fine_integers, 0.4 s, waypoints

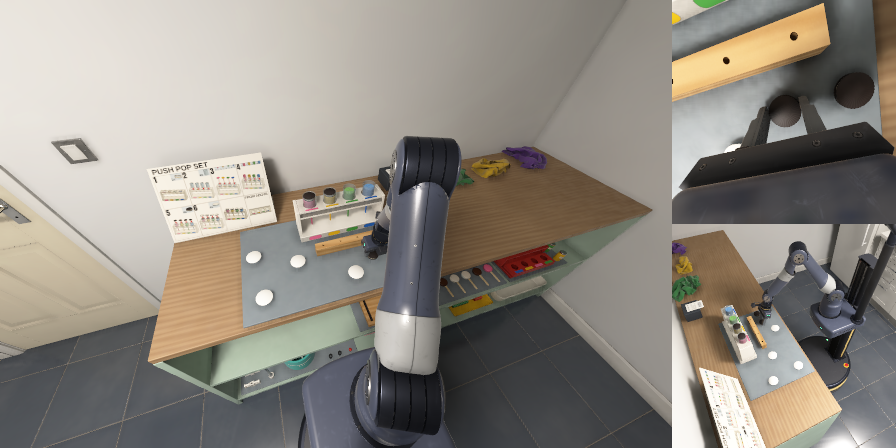R 503 -163 27, 26 0 -96, 1 -100 0, 44. Base. Head -17 46. Camera 19 130 744, 67 -20 -72, -28 -96 0
50301,-16264,2707,-31125,-212,-4177,4360,0,0,0,-2889,7969

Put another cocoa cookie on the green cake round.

55451,-15270,15050,-31125,-217,-4187,4099,2,-11,1,-2883,7967
